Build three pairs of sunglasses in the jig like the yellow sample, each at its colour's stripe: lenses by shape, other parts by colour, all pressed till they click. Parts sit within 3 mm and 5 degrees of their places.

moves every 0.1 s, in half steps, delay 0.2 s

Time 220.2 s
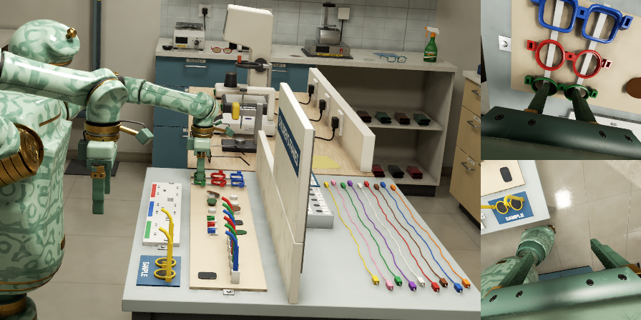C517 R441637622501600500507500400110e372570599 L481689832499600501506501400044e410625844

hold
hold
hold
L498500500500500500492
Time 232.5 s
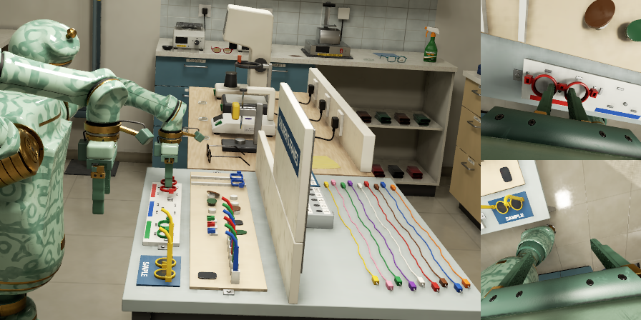C517 R441637622501600500507500400110e372570599 L459686802500600500506500400026e403625847

L500514500500500500500
L500514500
L500508500
hold
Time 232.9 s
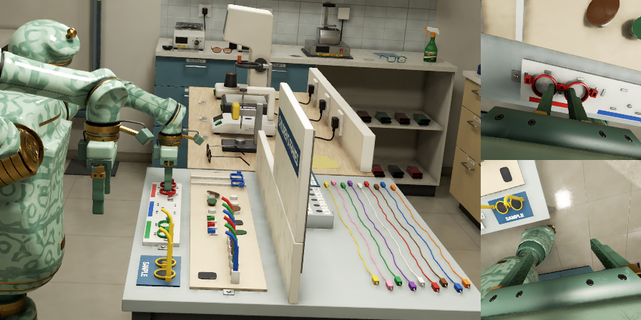C517 R441637622501600500507500400110e372570599 L459689802500600500506500400026e403626847

hold
L498502500500500500510
L498502500500500500509
hold
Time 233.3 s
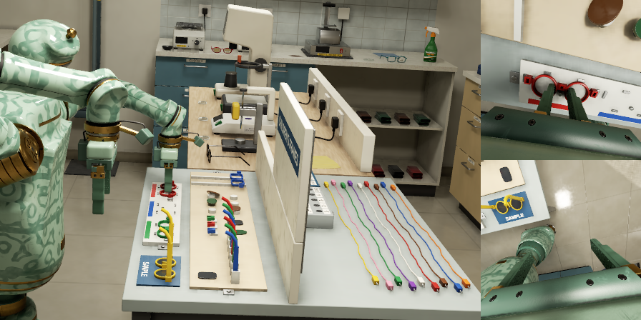C517 R441637622501600500507500400110e372570599 L459690802500600501506501400036e403626847

hold
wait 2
L500484500e500488500
L504470501
L520452511
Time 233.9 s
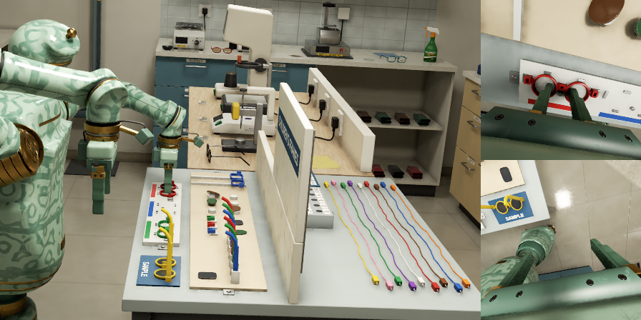C517 R441637622501600500507500400110e372570599 L459690802500600500506500400035e403625847

L543448526
L570460544
L588482555
L595494560
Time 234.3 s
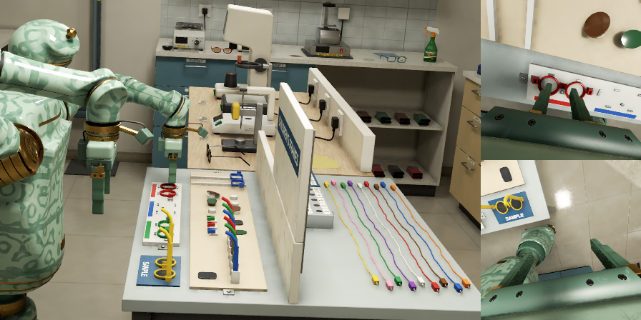C517 R441637622501600500507500400110e372570599 L465680805500600500506500400035e407622846

L597498562
L597500564
L597500564
L597502562501500496500
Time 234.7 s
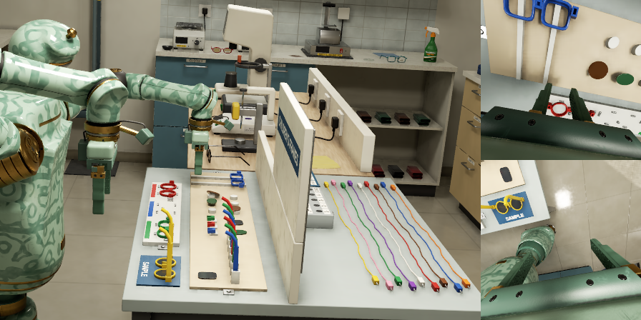C517 R441637622501600500507500400110e372570599 L482679816499600500506500400035e415622842

L594504558
L577512549
L554520534
L527516520
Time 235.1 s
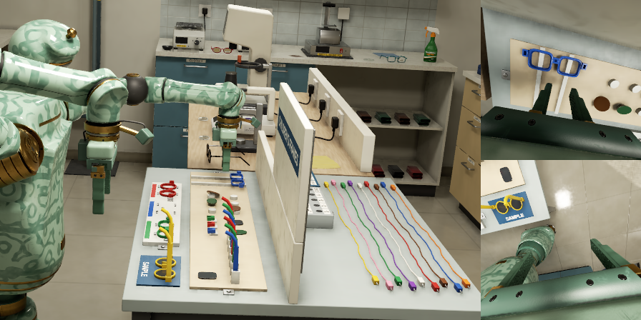C517 R441637622501600500507500400110e372570599 L502679829499600499506499400035e430623832

hold
hold
hold
hold
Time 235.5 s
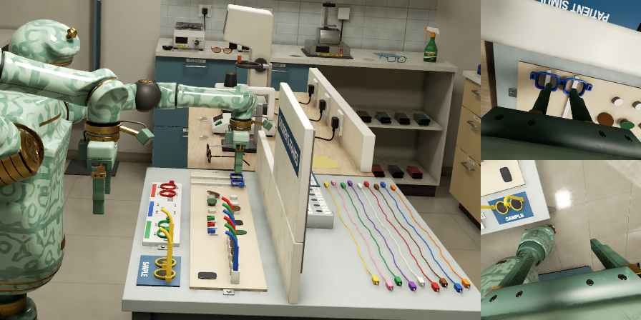C517 R441637622501600500507500400110e372570599 L509682834500600500506500400035e437625825

hold
hold
L500514498500500502500
L500526498
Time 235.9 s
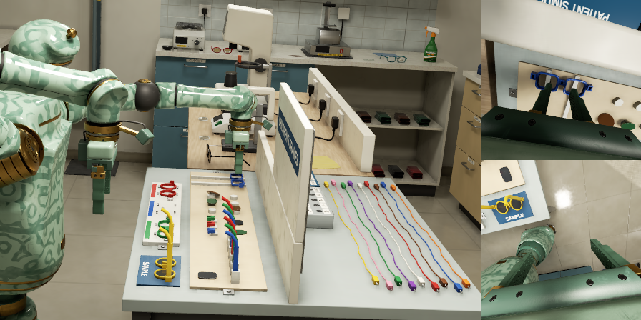C517 R441637622500600500507500400110e372570599 L509682834500600501506501400035e437625826

L500530498500500502500
L498522500
L498514500
L498508500
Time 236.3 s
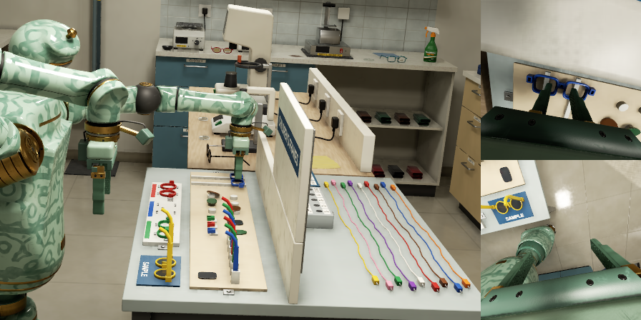C517 R441637622500600500507500400110e372570599 L509688834499600501506501400035e438628825

hold
hold
L500500500500500500481
hold
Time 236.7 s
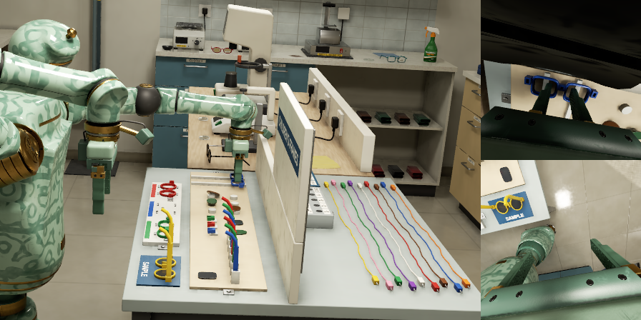C517 R441637622501600500507500400110e372570599 L509689834499600501506501400035e438629825

hold
L500498500500500500492
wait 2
L498500498
hold
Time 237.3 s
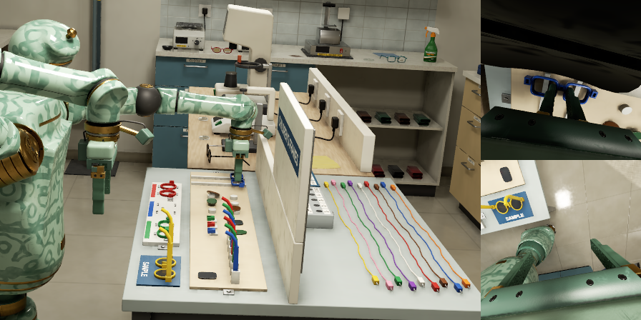C517 R441637622500600500507500400110e372570599 L509689834499600501506501400021e438629824

hold
L500490500
L497478496
L484470476e481476519
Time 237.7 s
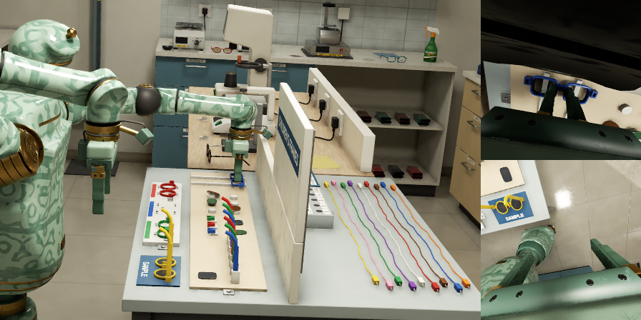C517 R441637622500600500507500400110e372570599 L509688834499600501506501400021e438628825

L466470455
L448478429
L437490411
L432498403
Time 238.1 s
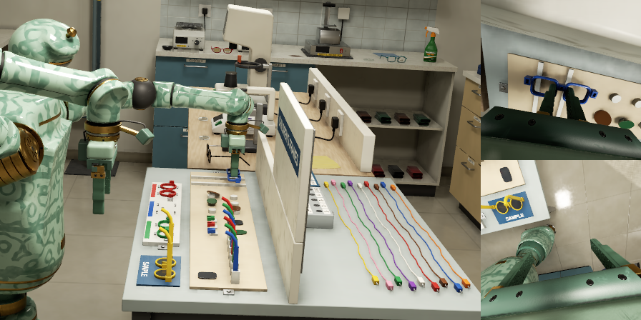C517 R441637622500600500507500400110e373570599 L503683825500600502506502400021e432624831

L432500401
L432500401
L432498403
L432500403
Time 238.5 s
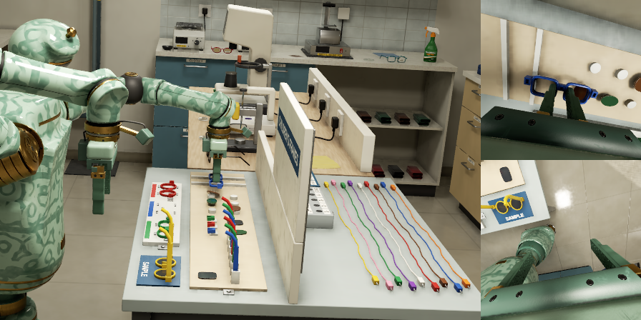C517 R441637622500600500507500400110e373570599 L492683807500600501506501400021e426623835

L432500403
L432500401498500500500
L432500401
L434500401
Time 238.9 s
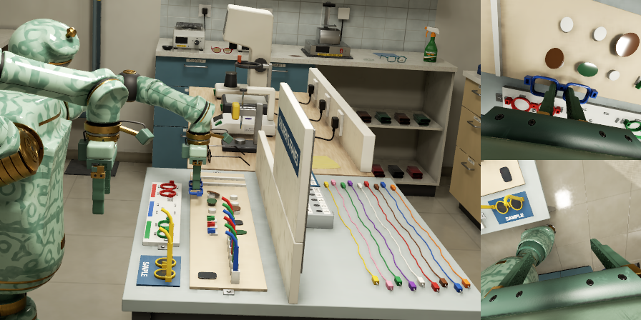C517 R441637622500600500507500400110e373570599 L478683788500600501506501400021e425621836

L437504407
L448512425
L461518445
L479514471498498500500
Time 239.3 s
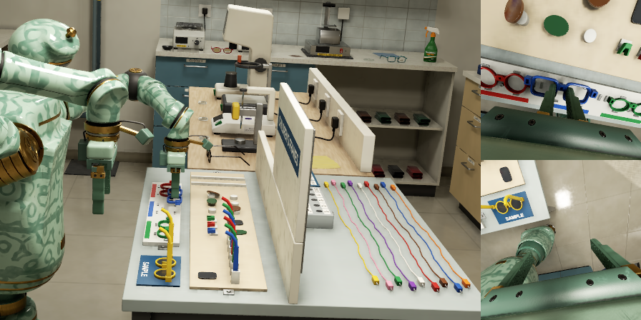C517 R441637621500600500507500400110e373570599 L464684767501600501506501400020e431619830

L492506489
hold
hold
hold
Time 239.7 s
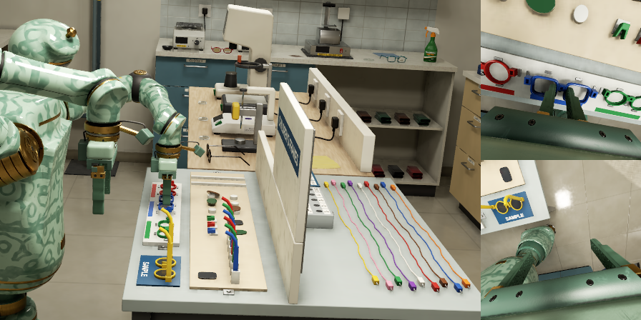C517 R441637622501600500507500400110e373570599 L462686763500600500507500400020e433620829

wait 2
L500504500500502500500
L500508500
L500510500500502502500
L500512500
L500514500
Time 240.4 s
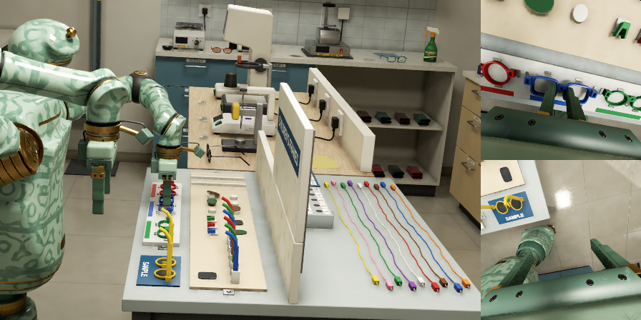C517 R441637622501600500507500400110e373570599 L462687763500600500506500400020e434620829

L500514500
L500508500
hold
hold
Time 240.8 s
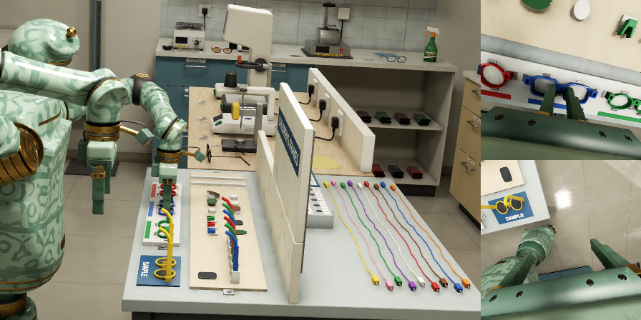C517 R441637622501600500507500400110e373570599 L462690763499600500505500400020e434622828

L498502500500500498510
L498502500500500498509
hold
hold
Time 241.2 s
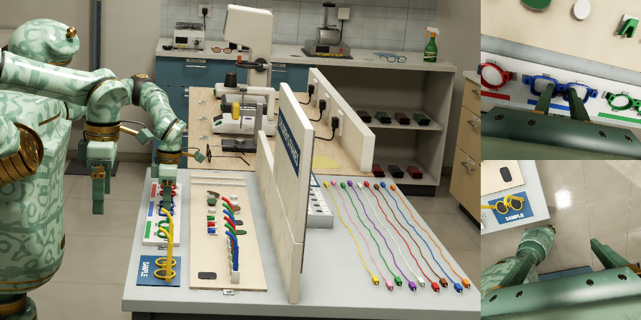C517 R441637622500600500507500400110e373570599 L462690763500600500505500400029e434622829

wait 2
L500486500
L504472499500500500513
L531464489500498500500
L561466478500496500500
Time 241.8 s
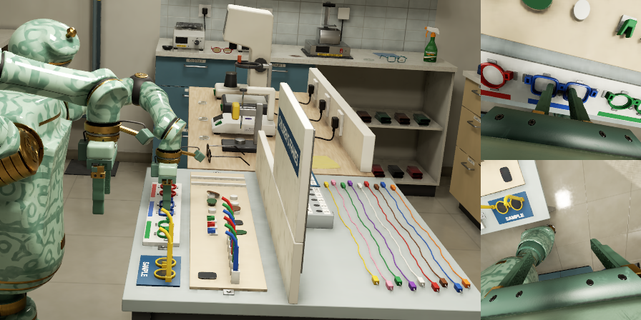C517 R441637622501600500507500400110e373570599 L462687763500600500505500400038e434621829

L588478468500494500500
L602490464500494500500
L607498463500494500500
L607500463500494498500
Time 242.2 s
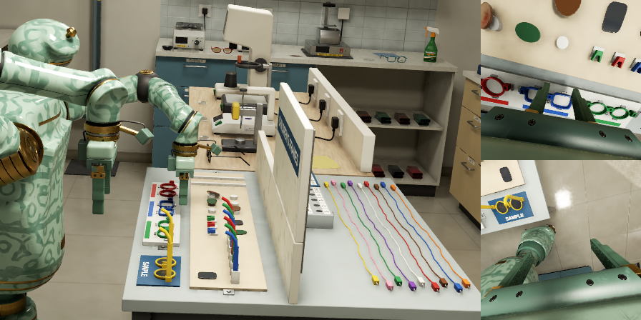C517 R441637622501600500507500400110e373570599 L478683757499600500509500400042e442618819

L607500461500494498500
L604502463500494498500
L584512470
L559520478500496498500
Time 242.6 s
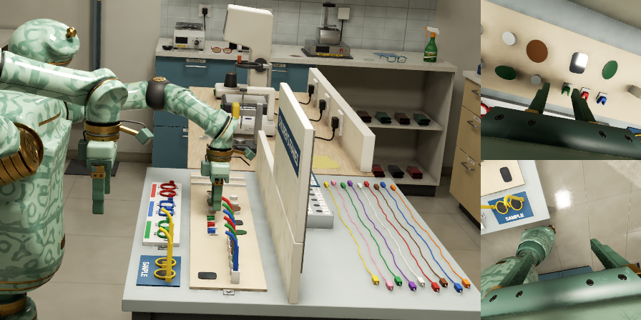C517 R441637622501600500507500400110e373570599 L498683751499600500513500401042e450619807

L531516489
hold
hold
hold
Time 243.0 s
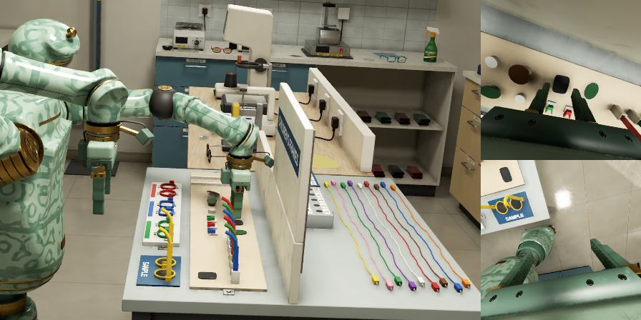C517 R441637622501600500507500400110e373570599 L508686747499600500515500401042e455623794

hold
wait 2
L500512500500500498500
L502524500
L500528500
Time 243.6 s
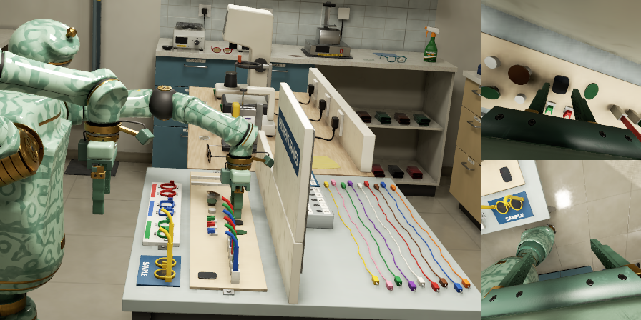C517 R441637622501600500507500400110e373570599 L508686747500600500515500401042e455624795

L500520502
L498512500
hold
hold
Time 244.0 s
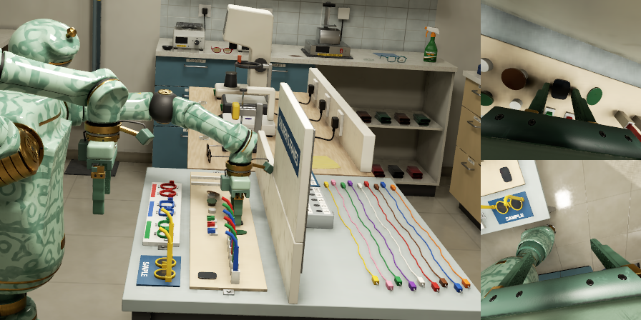C517 R441637622500600500507500400110e373570599 L509691747500600500515500401042e455626794

L500500500
L500500500500500500487
hold
hold
hold
